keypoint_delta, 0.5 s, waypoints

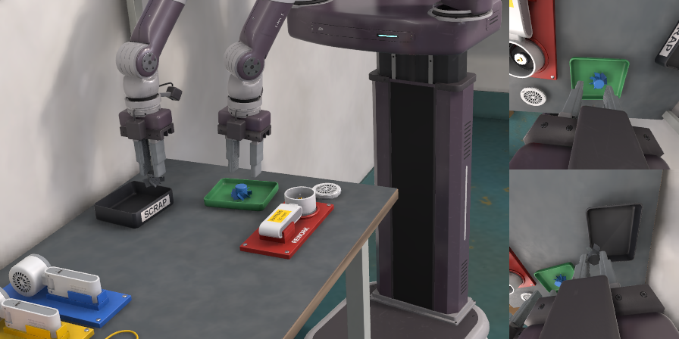R -253 654 1554, 1 100 -2, -90 1 44, 22. L -70 674 1575, -7 100 4, -89 -8 45, 40. Base. Camera 750, -3 40 92, 100 7 0

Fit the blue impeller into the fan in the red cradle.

R464514507478500511518499491 L482525517515506491516497491 B500500500
